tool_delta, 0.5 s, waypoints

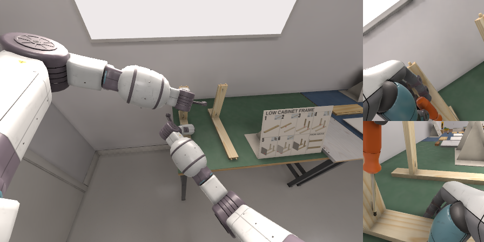R 29 717 597, -7 84 54, 99 1 12, 34, tips 21 20 153, 21 94 154, 9 56 79. L 18 509 640, -3 94 34, 6 34 -94, 5, tips 19 -47 151, 36 -80 156, 8 -66 151. Base. Head 2 46. Camera 1537, 0 72 69, 100 0 0

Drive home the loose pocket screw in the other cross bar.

R499499500500500500485t502529494i505471494m500500500 L484517471496508416495t509477492i494524492m500504499 B500500500
